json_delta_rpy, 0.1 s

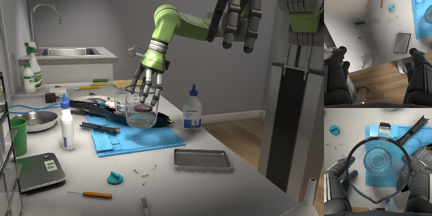R 635 51 168, 33 1 -94, 2 -100 0, 100, tips 19 -58 147, 18 58 146, -18 59 147, -18 -57 146. L 579 420 371, 16 -6 -98, -34 -94 0, 126, tips 18 74 147, 18 -74 147, -18 -74 147, -18 74 147. Camera 893 879 403, -35 -89 -30, -93 36 2

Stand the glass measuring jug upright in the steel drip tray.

{"right": {"position": {"x": 0.4, "y": -9.7, "z": 8.1}, "rotation": {"roll": -0.1, "pitch": -3.9, "yaw": 0.4}, "grip": 0.67}}
